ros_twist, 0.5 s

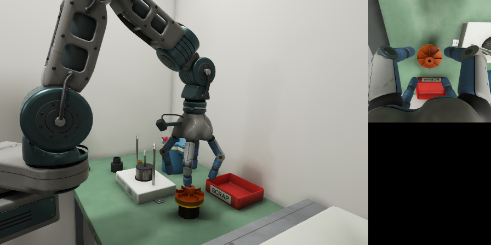R 432 -242 124, 0 0 -100, 86 51 0, 94, tips 0 -56 157, 56 0 158, 0 57 157, -56 0 158. Base. Camera -60 -621 375, 75 63 -19, 65 -76 5

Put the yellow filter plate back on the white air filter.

twist: {linear: {x: 0.000, y: -0.001, z: -0.024}, angular: {x: 0.00, y: 0.00, z: 0.00}}
gripper: {position: 0.094}
thumb: {thumb_x: 0.000, thumb_y: 0.000, thumb_z: 0.000}
index: {index_x: 0.000, index_y: 0.000, index_z: 0.000}
middle: {middle_x: 0.000, middle_y: 0.000, middle_z: 0.000}
ring: {ring_x: 0.000, ring_y: 0.000, ring_z: 0.000}
cmd_vel: {linear: {x: 0.000, y: 0.000}, angular: {z: 0.000}}
